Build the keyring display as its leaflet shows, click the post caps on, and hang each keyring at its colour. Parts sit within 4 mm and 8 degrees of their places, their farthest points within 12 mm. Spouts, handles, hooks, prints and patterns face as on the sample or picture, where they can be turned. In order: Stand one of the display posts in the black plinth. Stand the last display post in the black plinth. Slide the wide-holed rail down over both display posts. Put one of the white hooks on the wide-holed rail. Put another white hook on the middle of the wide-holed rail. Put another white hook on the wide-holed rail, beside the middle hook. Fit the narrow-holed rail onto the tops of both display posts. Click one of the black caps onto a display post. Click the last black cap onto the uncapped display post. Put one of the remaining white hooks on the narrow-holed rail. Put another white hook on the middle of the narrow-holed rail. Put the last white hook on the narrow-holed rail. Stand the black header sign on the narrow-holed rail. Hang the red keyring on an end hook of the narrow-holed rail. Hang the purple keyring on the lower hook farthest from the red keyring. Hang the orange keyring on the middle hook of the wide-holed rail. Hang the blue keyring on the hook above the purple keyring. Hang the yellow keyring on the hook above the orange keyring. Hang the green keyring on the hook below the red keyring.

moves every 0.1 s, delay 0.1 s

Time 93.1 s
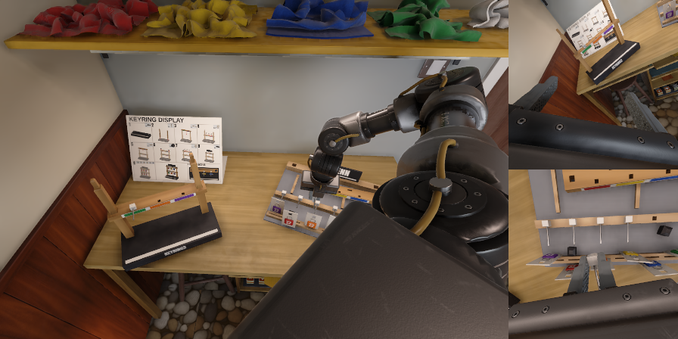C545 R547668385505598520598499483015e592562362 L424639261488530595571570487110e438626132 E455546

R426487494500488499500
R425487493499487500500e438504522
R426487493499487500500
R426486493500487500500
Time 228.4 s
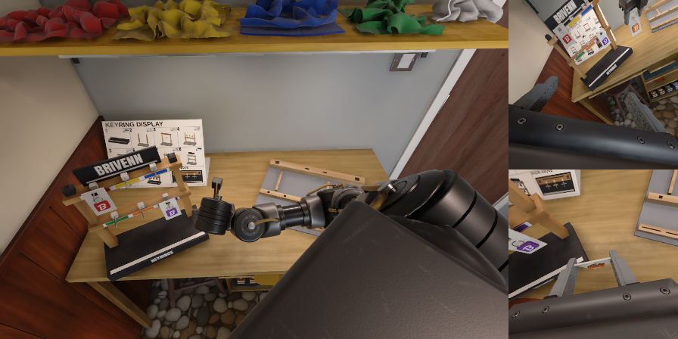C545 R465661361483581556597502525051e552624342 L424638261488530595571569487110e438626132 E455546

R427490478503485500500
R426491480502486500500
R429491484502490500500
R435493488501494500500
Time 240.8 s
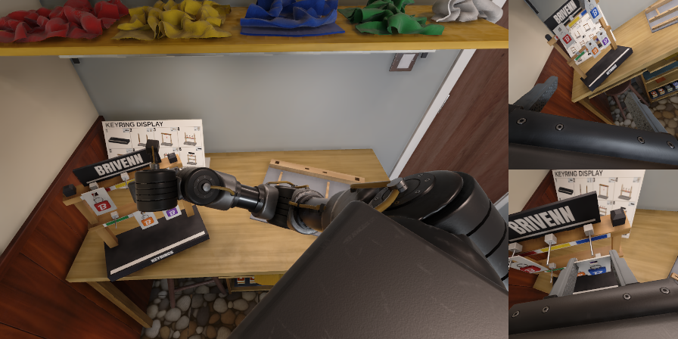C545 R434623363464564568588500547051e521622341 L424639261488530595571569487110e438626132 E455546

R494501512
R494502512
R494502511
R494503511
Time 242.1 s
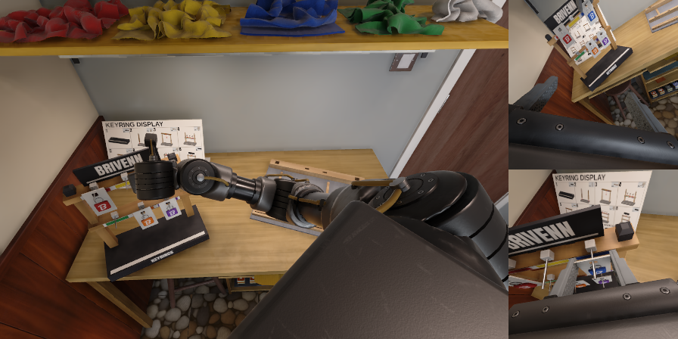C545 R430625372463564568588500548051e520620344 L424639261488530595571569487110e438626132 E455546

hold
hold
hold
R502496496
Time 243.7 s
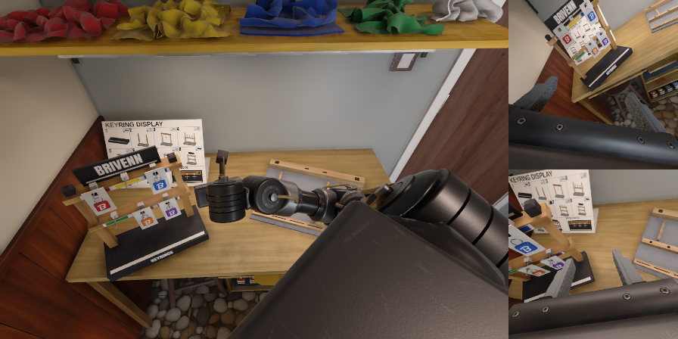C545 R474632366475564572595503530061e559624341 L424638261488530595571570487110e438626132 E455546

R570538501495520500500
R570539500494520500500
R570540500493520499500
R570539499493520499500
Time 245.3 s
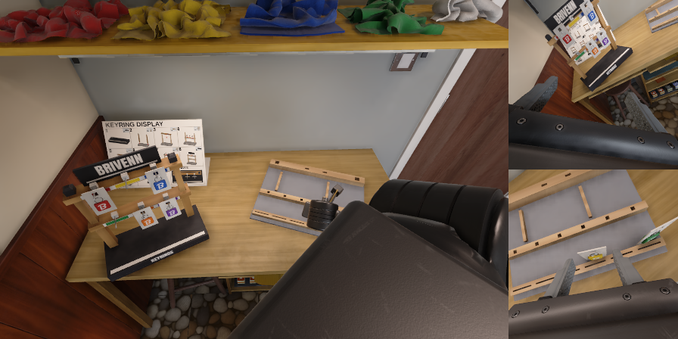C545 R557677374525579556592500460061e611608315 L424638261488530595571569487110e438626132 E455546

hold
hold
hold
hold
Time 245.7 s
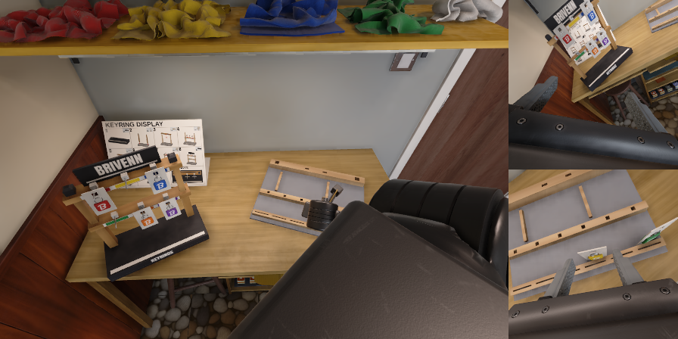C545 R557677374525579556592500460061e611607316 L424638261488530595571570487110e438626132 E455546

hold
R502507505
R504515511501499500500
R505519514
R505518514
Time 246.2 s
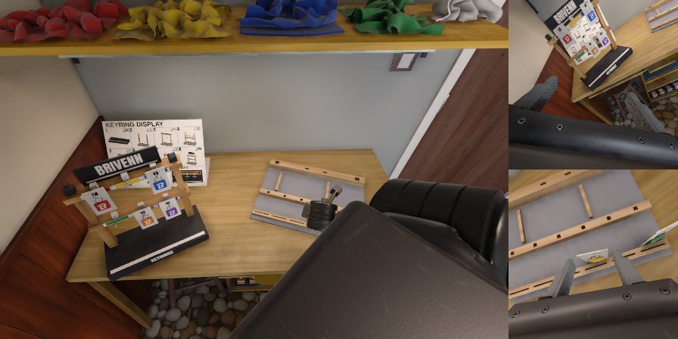C545 R557681377524579557592500460061e610608316 L424638261488530595571570487110e438626132 E455546

R503512508
R502505503
hold
R500500499499500500488
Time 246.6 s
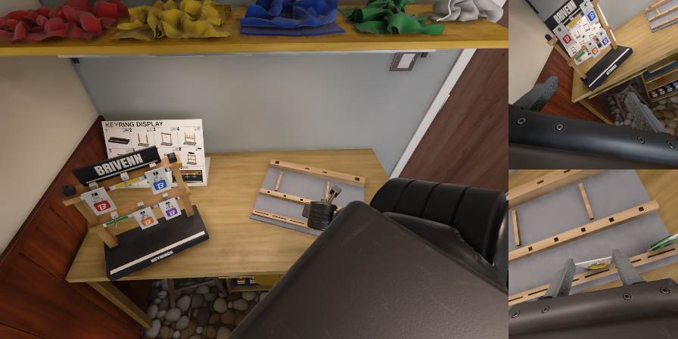C545 R559685379524579557592500461061e609609317 L424638261488530595571569487110e438626132 E455546

hold
R500500500500500500500
hold
hold
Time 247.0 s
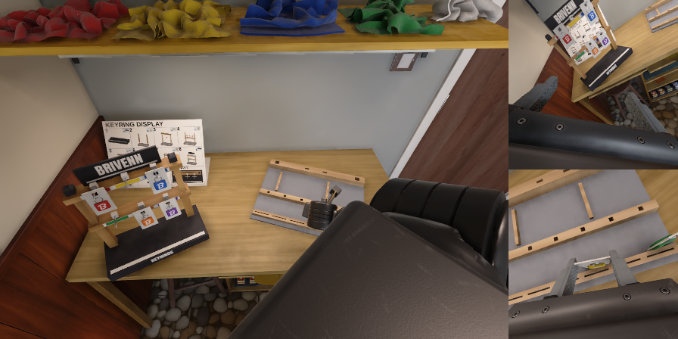C545 R559685379524579557592500461051e609610316 L424638261488530595571569487110e438626132 E455546

hold
R500489500
R498478499
R490468498500498500500
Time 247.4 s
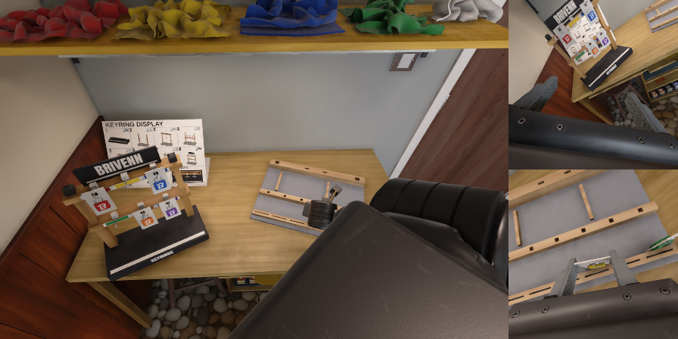C545 R559682379524579557592500461051e609610316 L424638261488530595571569487110e438626132 E455546

R478464495500495500500
R460461492500492500500
R446462489501490500500e481512516
R436466488501487500500e475511528
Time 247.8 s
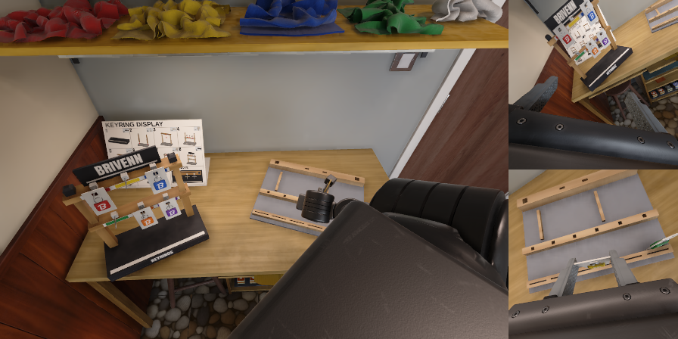C545 R548669377520579558595500467051e607615310 L424638261488530595571570487110e438626132 E455546

R432470488501485499500e468515528
R430473487501483500500e459523520
R428474486501482500500e452526517
R428476487501482500500e448526514
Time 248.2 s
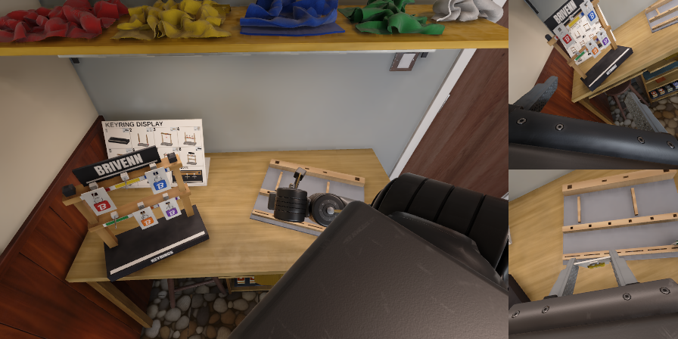C545 R522657371508578562599500487051e595620319 L424638261488530595571570487110e438626132 E455546

R427477488500482500500e442526511
R427478489500482500500e439524509
R426479490500482500500
R427479492500483500500
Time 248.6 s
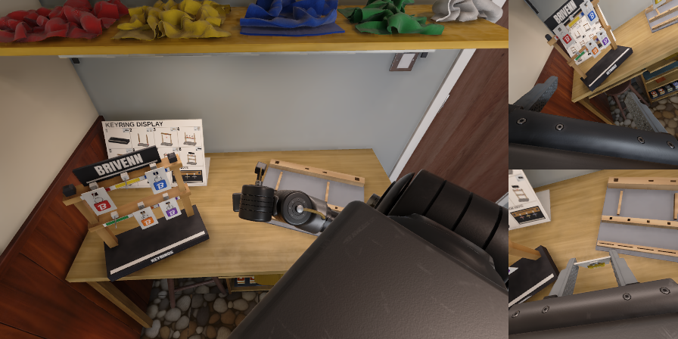C545 R495648367494577563599499511051e574630324 L424638261488530595571569487110e438626132 E455546

R427479493500484500500
R427479494499486500500
R427479494499487500500
R428478492499488500500
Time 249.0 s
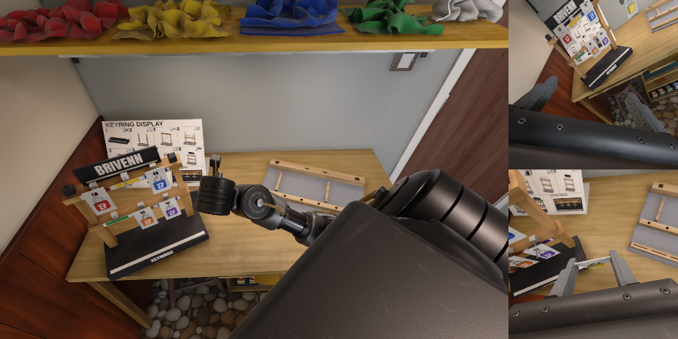C545 R467640364482578560595499531051e547635326 L424638261487530595571570487110e438626132 E455546

R429477489499489501500
R431475484499491501500
R434474479499492501500
R440474476500494500500
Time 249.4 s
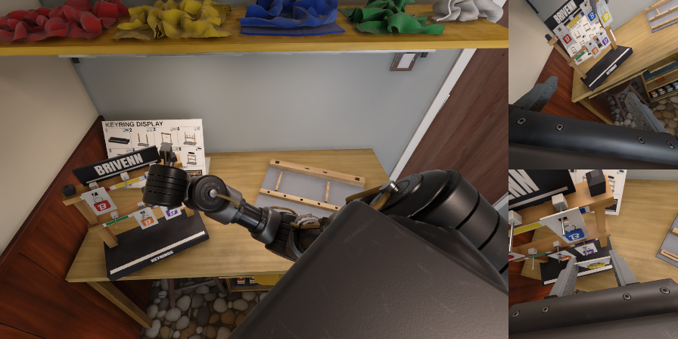C545 R440631359474579556590500543051e521632327 L424638261488530595571570487110e438626132 E455546

R447477476
R459482484
R471489495
R484496504
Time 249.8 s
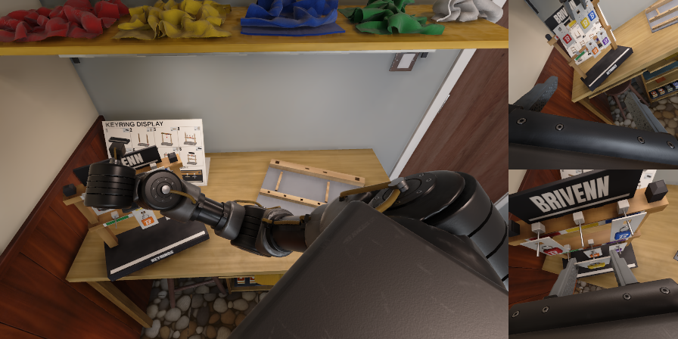C545 R421623352472579555588499547051e501624326 L424638261488530595571569487110e438626132 E455546

R492500507
hold
hold
hold
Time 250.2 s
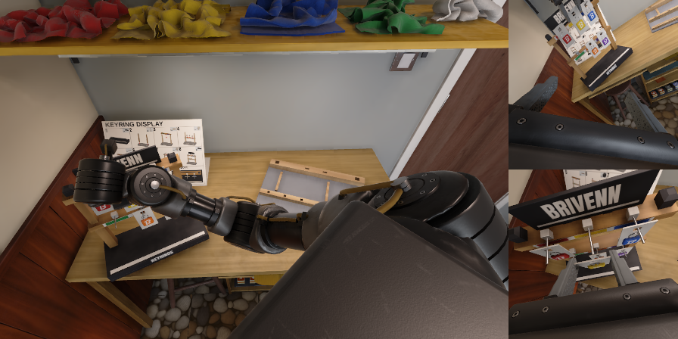C545 R417623353471579555588500547051e497622327 L424638261488530595571569487110e438626132 E455546

hold
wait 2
R501500501
R501500501
hold
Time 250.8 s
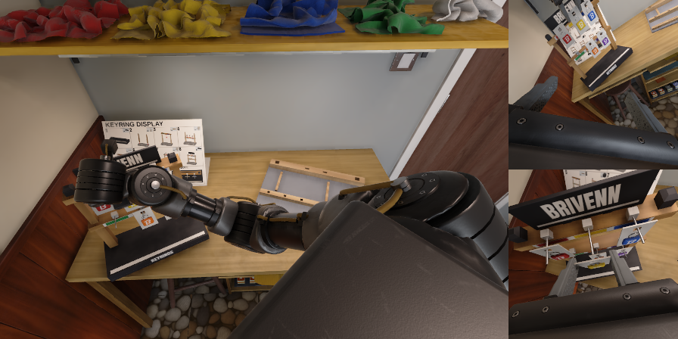C545 R417623353471579555588500547051e497622327 L424638261488530595571569487110e438626132 E455546

hold
R498501504500499500500
R496502509
R495502512500499501500
R495502512
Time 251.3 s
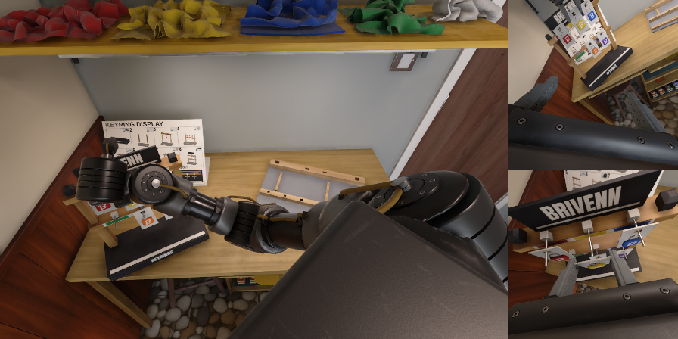C545 R417623355471579555588500547051e497622327 L424638261488530595571570487110e438626132 E455546

R494501511
R494501511
R494502510
R495504510
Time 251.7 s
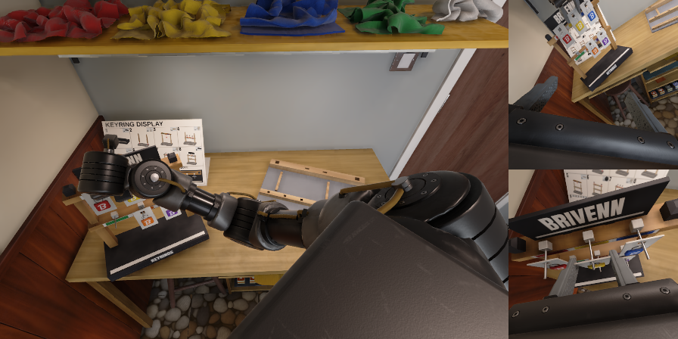C545 R415624359470578554588500548051e497620329 L424638261488530595571569487110e438626132 E455546

hold
R499501503
hold
hold
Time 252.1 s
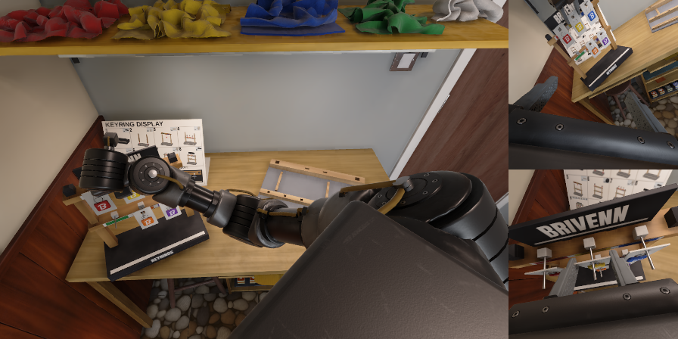C545 R413625362470578554588500548051e497620330 L424638261488530595571569487110e438626132 E455546

hold
hold
R500500500500500500510
hold
hold
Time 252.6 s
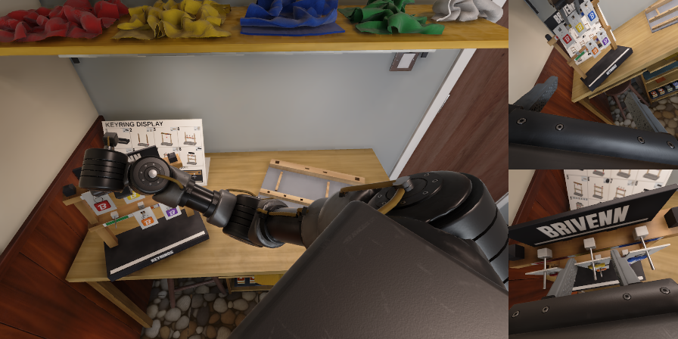C545 R413625362470578554588500548061e497619330 L424638261488530595571569487110e438626132 E455546

hold
R501498499
R503491494
R507483489
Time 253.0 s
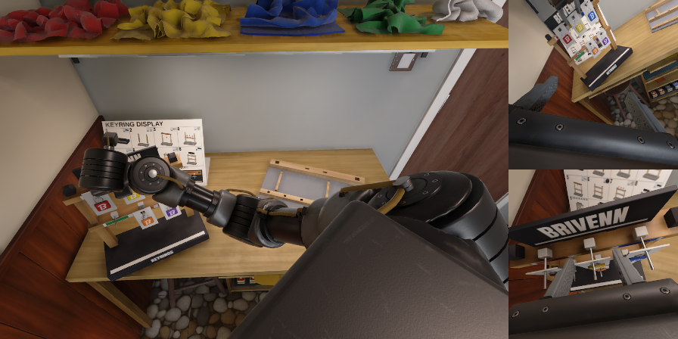C545 R413624362470578554588500548061e497619330 L424638261488530595571569487110e438626132 E455546

R512480486
R519484486
R532496489
R544509493e533523492
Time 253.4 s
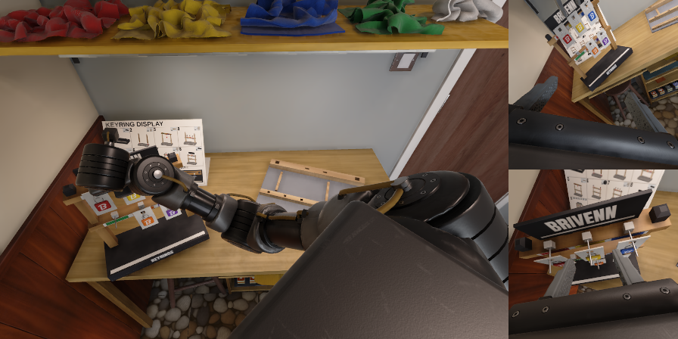C545 R419618357470578554588501548061e496621327 L424638261488530595571569487110e438626132 E455546

R557522498499500501500e550531490
R563529501498500502500e561533486
R566533502498501503500
R566534503498503503500
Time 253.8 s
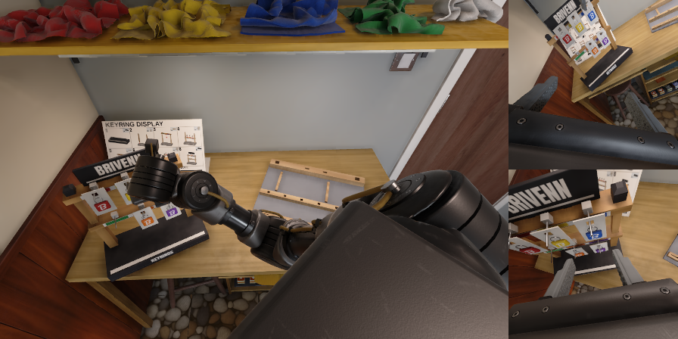C545 R440626356468579553588503548061e513632323 L424638261488530595571569487110e438626132 E455546

R565534503498504503500
R565534504498504503500
R566533505498505502500
R567532506499506502500
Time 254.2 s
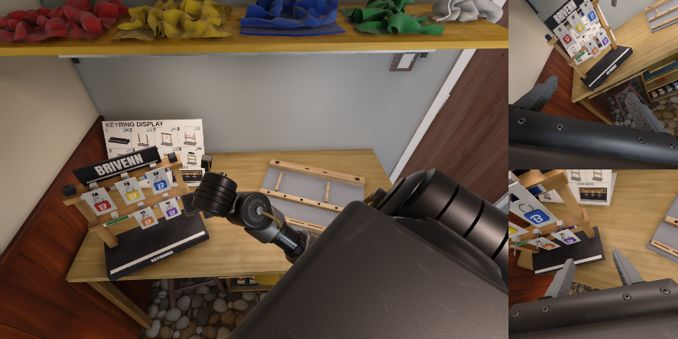C545 R465639357467579552589508544061e541641314 L424638261488530595571569487110e438626132 E455546

R567531506500507502500
R568529506500508502500
R570525506501509501500
R572521507502510500500e561482464
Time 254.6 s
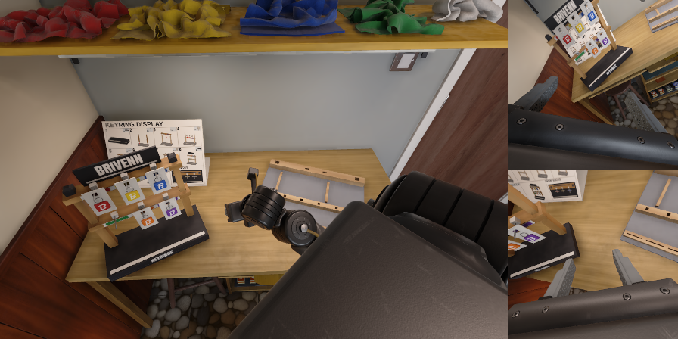C545 R491651360470578554593512535061e568641300 L424638261488530595571570487110e438626132 E455546

R573516507503511499500e552481460
R574514506504512498500e528488441
R576511504505513497500e505495424
R578510500506514497500e496494421
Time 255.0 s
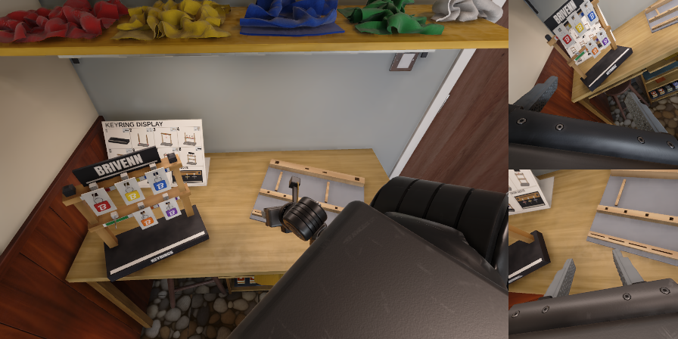C545 R518658362479576561597510522061e587635283 L424638261488530595571570487110e437626132 E455546

R579510496506514497500e496489429
R578511493506514496500e501484440
R577513492506513496500e504480449
R575515492506512496500e508478457
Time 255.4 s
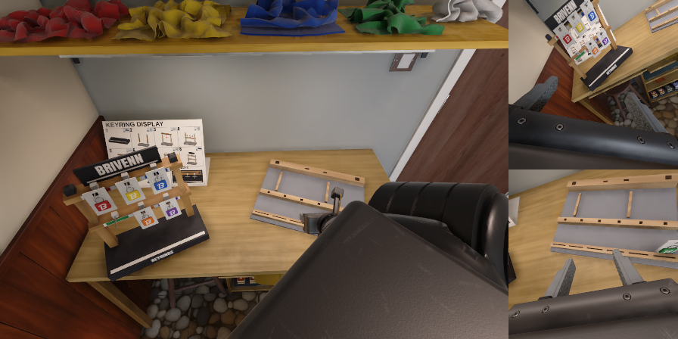C545 R548661361494572570600504505061e589630258 L424638261488530595571569487110e438626132 E455546

R574518493506511497500
R570521495505510498500
R563526501504508498500
R553529508503506498500
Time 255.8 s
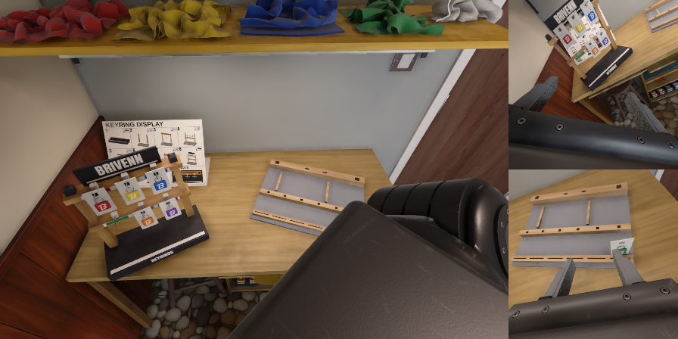C545 R576669359506566575600501491061e595621245 L424638261488530595571569487110e438626132 E455546

R535526514502504499500
R519520516
R507511511
hold
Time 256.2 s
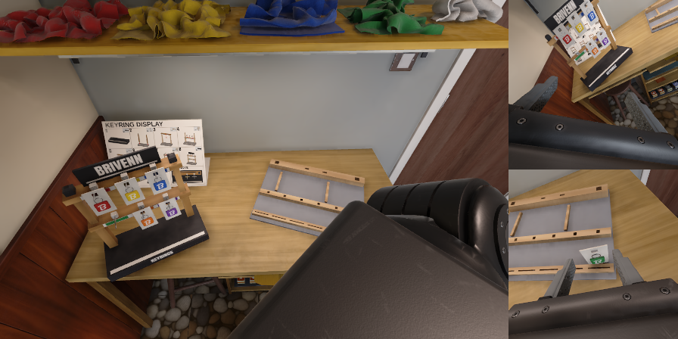C545 R588678363510564576599500487061e597620248 L424638261488530595571570487110e438626132 E455546

hold
hold
R499500500
hold
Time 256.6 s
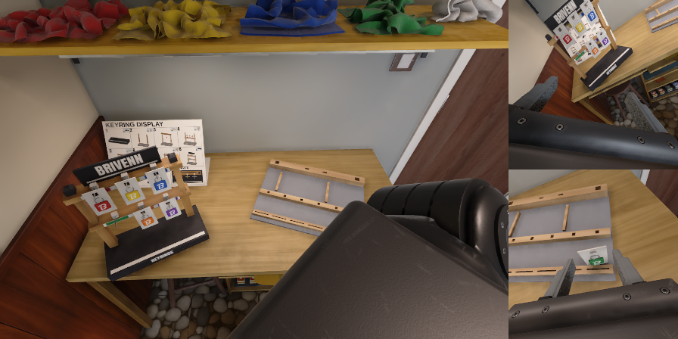C545 R589678364510564576599500487061e598621249 L424638261488530595571570487110e438626132 E455546

R498501500
hold
hold
hold
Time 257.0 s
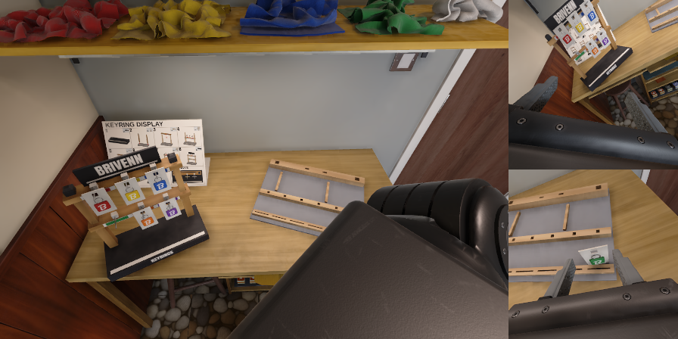C545 R588679364510565576599500487061e597621249 L424638261488530595571569487110e438626132 E455546

hold
R501506508
R502512515
R503516519
R503515517
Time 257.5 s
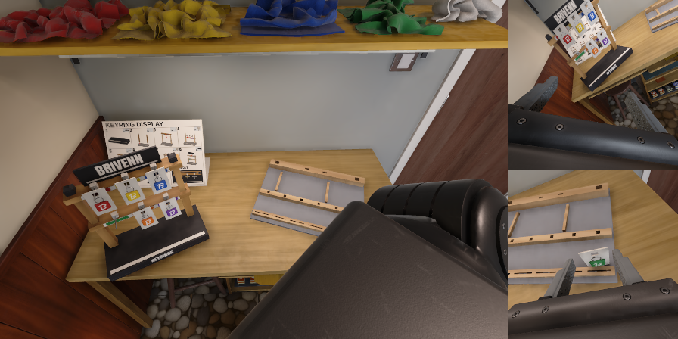C545 R588680367510564576599500487061e597623252 L424638261488530595571569487110e438626132 E455546

R502509511
hold
R500500500
R500499500500500500488
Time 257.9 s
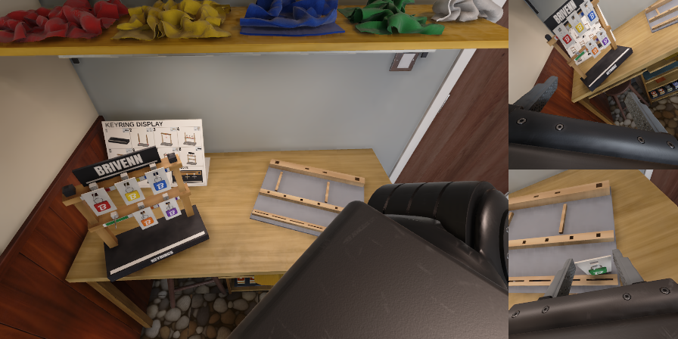C545 R589685371510565576599500487061e597625256 L424638261488530595571569487110e438626132 E455546

hold
hold
hold
hold
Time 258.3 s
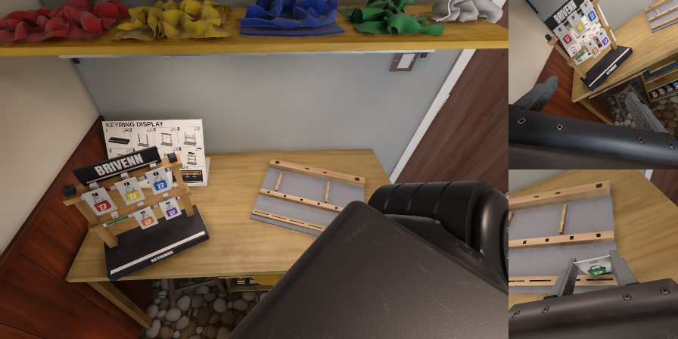C545 R589684371510565576599500487051e597625257 L424638261488530595571569487110e438626132 E455546

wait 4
R501500499
hold
hold
hold
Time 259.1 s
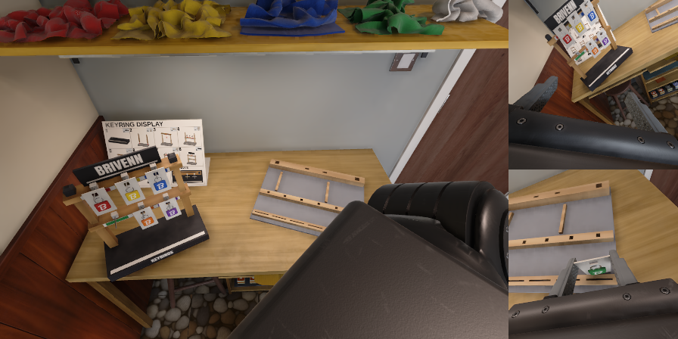C545 R589684371510565576599500487051e597625256 L424638261488530595571569487110e438626132 E455546

R499490500
R498480500
R488472500500499500500e504496496
R475472499499497500500e499500497
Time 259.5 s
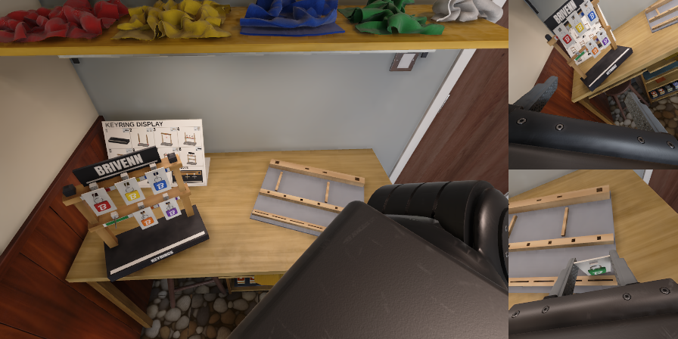C545 R589680371510565576599500487051e598623256 L424638261488530595571570487110e438626132 E455546

R456474498498496500500e491507500
R442477497497494500500e485513504
R431482496495492501500e479518509
R428484496493491501500e476520515
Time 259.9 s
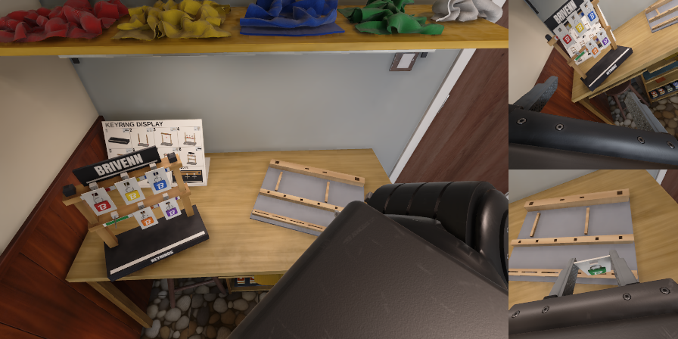C545 R571670370505567574600500493051e596625256 L424638261488530595571570487110e438626132 E455546

R426487495492490501500e475521521
R426489494491489501500e474521525
R426491492491488502500
R425492492491488502500
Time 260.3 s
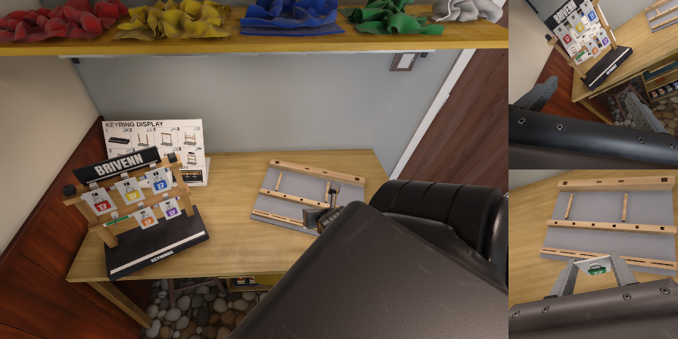C545 R543665367495574567600501507051e586634262 L424638261488530595571570487110e438626132 E455546

R425494491491488502500e473518536
R423495489492488503500e478514543
R424496487494489503500e490506554
R424498486496489503500e490503559
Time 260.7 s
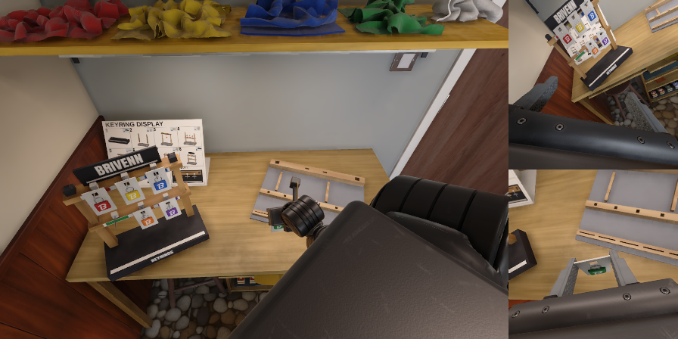C545 R515662364483581556597505522051e576640276 L424638261488530595571569487110e438626132 E455546

R426499485498490503500e490497569
R424501482499491503500
R424500481501492503500
R425501480503493503500
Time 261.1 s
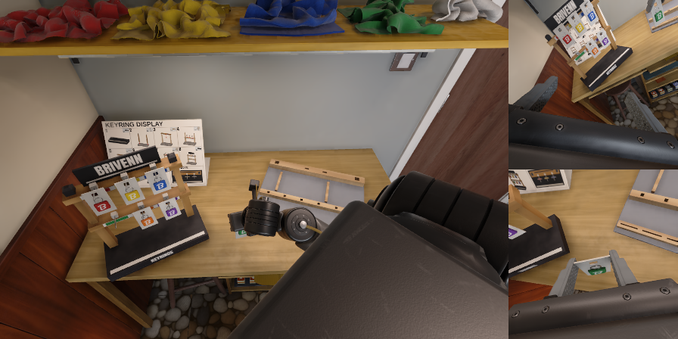C545 R486661358474581552594508533051e572638304 L424638261488530595571570487110e438626132 E455546

R427500480505493502500
R428499481507494502500
R428497482507495502500
R428496482508496502500
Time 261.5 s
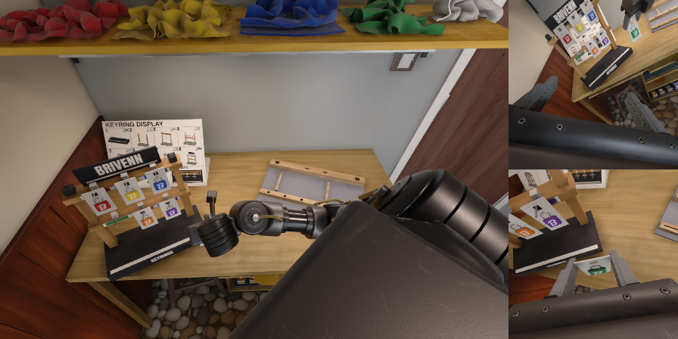C545 R459661351468576557591507541051e553630334 L424638261487530595571570487110e438626132 E455546

R427495482508496501500
R428493483508497500500
R428492485507497500500
R429492486506498500500
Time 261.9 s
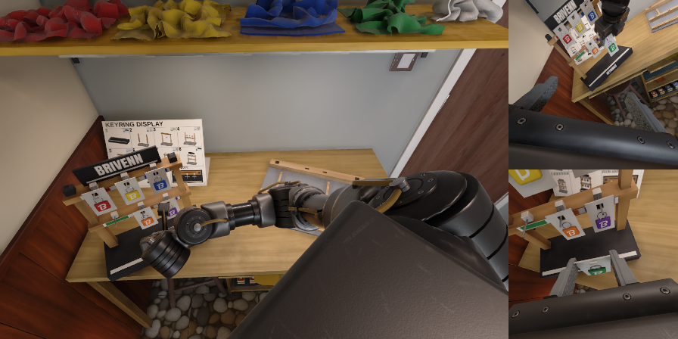C545 R432659344465569564589503546051e522621342 L424638261487530595571569487110e438626132 E455546

R433492491505498500500
R440493495503499500500
R454496502
R469499508
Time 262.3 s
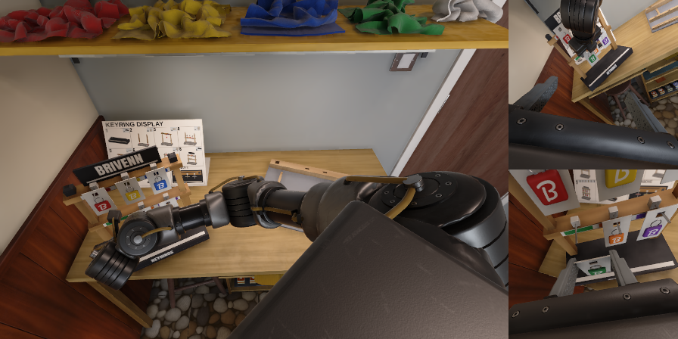C545 R407656341464564568588500547051e496612338 L424638261488530595571569487110e438626132 E455546

R484501510500500500500
R493501509
R497501505
hold
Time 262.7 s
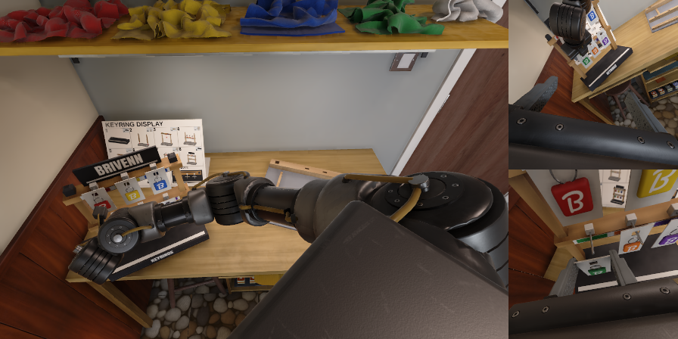C545 R400656344464564568588500547051e487606336 L424638261488530595571569487110e438626132 E455546

hold
hold
hold
R499501505
R497502509500500501500
